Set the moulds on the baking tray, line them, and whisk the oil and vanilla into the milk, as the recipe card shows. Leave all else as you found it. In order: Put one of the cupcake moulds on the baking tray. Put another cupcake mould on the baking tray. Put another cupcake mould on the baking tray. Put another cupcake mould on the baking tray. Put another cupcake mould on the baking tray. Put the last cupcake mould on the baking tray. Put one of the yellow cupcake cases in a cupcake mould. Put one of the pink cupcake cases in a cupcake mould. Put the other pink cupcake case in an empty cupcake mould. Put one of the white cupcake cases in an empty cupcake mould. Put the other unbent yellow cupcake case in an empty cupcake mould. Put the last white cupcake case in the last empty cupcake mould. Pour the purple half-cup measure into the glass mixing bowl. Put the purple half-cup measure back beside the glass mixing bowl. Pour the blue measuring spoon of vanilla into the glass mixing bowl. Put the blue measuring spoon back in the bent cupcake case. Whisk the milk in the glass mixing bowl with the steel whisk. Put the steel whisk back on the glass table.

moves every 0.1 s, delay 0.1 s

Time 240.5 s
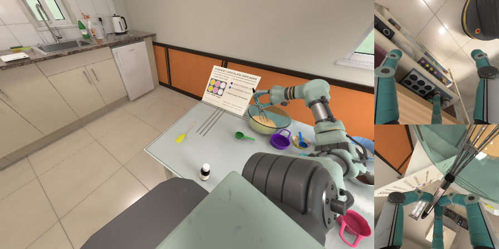C545 R596599399445560558433509427008t500484632i507508630m494508630e617586299 L375600136500600500577500564142t500582647i571459647m429459647e437554107 E460545

R459478494496499532500e494513502
R470473520515500522500
R503486529521501497500
R519500515511501485500
R512504497498500491500
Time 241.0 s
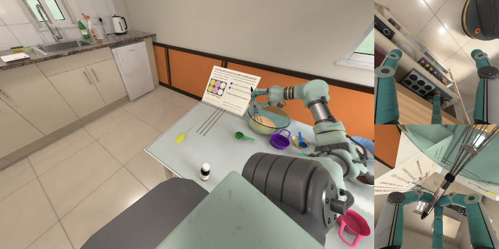C545 R591595400437551558433501426008t500484632i507508630m494508630e618586299 L375600136500600500577500564142t500582647i571459647m429459647e437554107 E460545

R502503489492500498500
R499500492
hold
hold
hold
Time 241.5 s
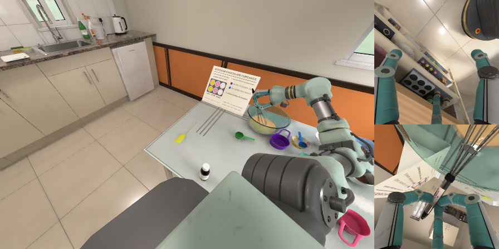C545 R593597398439557555433500426008t500484632i507508630m494508630e619584299 L375600137500600500577500564142t500582647i571459647m429459647e437554107 E460545

R500490500
R500479499
R500463499e503485506
R499454500
R495453502498499497500
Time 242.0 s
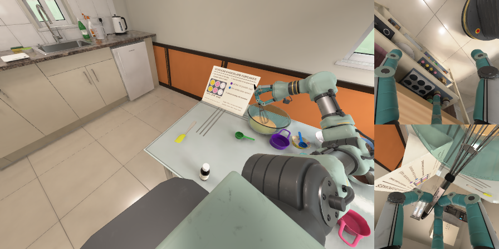C545 R593589398439557555433500426008t500484632i507508630m494508630e619581300 L375600137500600500577500564142t500582647i571459647m429459647e437554107 E460545

R489460505495498494500
R481472509491496490500
R473483514489495487500
R465494517487494484500
R459501518487494483500
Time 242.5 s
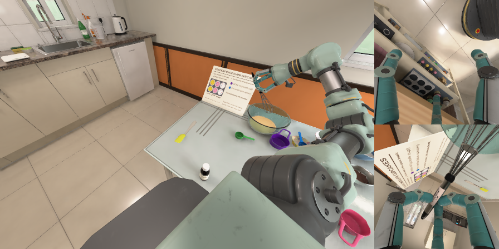C545 R586575401445570546436500423008t500484632i507508630m494508630e619566310 L375600137500600500577500564142t500582647i571459647m429459647e437554107 E460545

R455508518486494482500
R452515517487494482500
R451521516488493482500
R451526514488493482500
R451528512489492482500
